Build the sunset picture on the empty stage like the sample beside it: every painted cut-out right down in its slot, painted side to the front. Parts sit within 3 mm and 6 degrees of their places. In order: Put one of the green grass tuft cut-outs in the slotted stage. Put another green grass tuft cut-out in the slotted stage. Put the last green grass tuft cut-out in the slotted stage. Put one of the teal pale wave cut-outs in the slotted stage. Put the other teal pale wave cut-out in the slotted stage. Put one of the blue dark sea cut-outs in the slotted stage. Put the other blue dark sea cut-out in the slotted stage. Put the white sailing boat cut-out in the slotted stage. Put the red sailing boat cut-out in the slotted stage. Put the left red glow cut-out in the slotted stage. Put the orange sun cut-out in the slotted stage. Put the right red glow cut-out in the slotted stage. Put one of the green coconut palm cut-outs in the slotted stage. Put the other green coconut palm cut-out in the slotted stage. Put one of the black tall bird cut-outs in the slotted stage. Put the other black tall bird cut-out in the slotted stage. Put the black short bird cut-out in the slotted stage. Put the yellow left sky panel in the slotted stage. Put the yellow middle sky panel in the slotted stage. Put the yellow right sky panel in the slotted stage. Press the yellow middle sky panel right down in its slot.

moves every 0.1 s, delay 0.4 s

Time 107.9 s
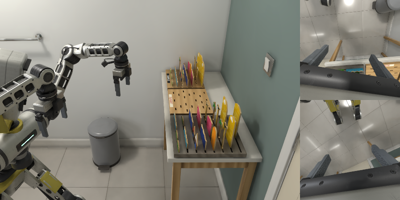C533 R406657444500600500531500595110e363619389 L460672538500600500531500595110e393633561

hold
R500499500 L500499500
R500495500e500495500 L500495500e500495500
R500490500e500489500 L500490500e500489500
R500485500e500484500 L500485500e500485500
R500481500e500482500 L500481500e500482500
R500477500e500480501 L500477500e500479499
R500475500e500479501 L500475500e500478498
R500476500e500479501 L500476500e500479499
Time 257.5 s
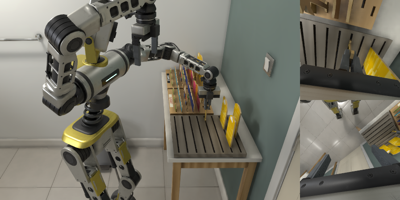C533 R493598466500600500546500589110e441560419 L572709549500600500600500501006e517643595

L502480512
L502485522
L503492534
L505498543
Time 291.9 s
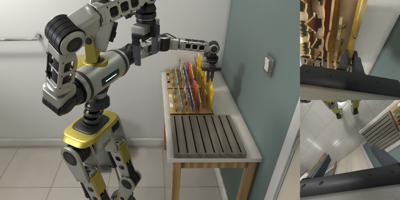C533 R493598466500600500546500589110e441560419 L583695601500600500600500501011e511633602

hold
hold
hold
L501492500
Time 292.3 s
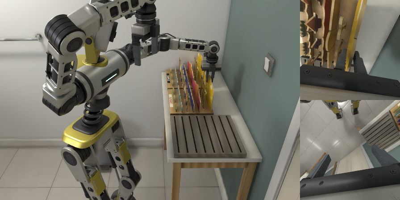C533 R493598466500600500546500589110e441560419 L583695601500600500600500501019e511633602

L500483500
L499472500
L496464501
L485462505
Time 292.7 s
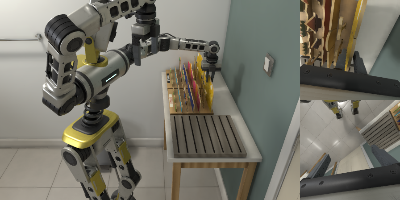C533 R493598466500600500546500589110e441560419 L583695601500600500600500501019e511633602

L472464508
L462467511e462454518
L457468512
L455470513
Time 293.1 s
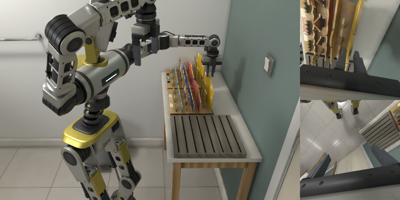C533 R493598466500600500546500589110e441560419 L582683601500600500600500501019e510630603

L455471513
L460475511
L467481509
L477492507
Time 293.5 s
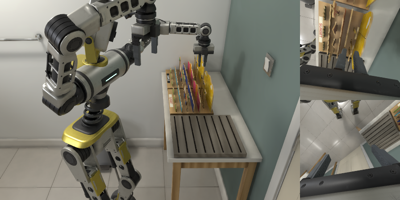C533 R493598466500600500546500589110e441560419 L568668605500600501600500501019e495612609

L485501505
L493504502
hold
L500500500
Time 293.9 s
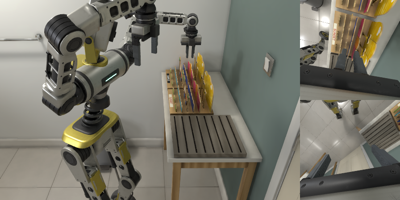C533 R493598466500600500546500589110e441560419 L550658610500600500600500501019e478601611

hold
hold
hold
hold
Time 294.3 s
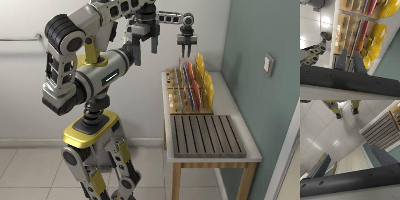C533 R493598466500600500546500589110e441560419 L546658611500600500600500501019e474600611

hold
hold
hold
hold
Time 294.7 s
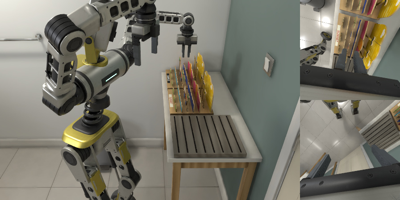C533 R493598466500600500546500589110e441560419 L546658611500600500600500501019e474600611

hold
hold
hold
hold
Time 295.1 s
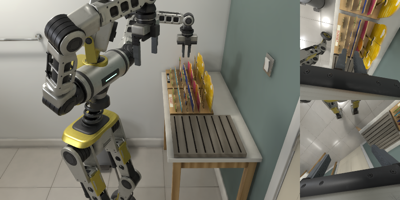C533 R493598466500600500546500589110e441560419 L546658611500600500600500501019e474600611

done
